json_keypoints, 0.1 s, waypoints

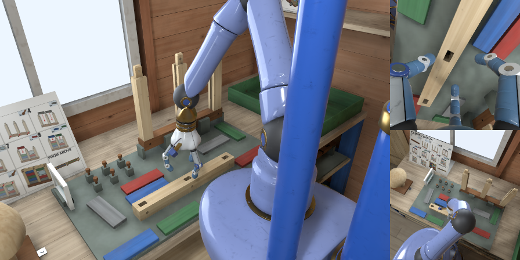R 411 17 867, 5 3 -100, 100 -2 5, 78, tips 0 -47 147, 40 24 146, -41 24 146. Base. Camera -272 500 1519, 67 -52 -53, -63 -78 -3
{"arm": {"points": [405.1, 13.1, 986.4, 361.8, 18.3, 864.3, 459.5, 15.9, 868.8], "thumb": [0.0, -47.0, 146.5], "index": [40.5, 23.6, 146.4], "middle": [-40.5, 23.5, 146.3]}, "base": [0.0, 0.0, 0.000]}

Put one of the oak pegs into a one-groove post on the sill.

{"arm": {"points": [404.6, 25.0, 982.3, 355.7, 24.8, 862.2, 454.2, 25.9, 862.5], "thumb": [0.0, -47.0, 146.6], "index": [40.8, 23.8, 146.4], "middle": [-40.2, 23.4, 146.3]}, "base": [0.4, 0.1, 0.000]}
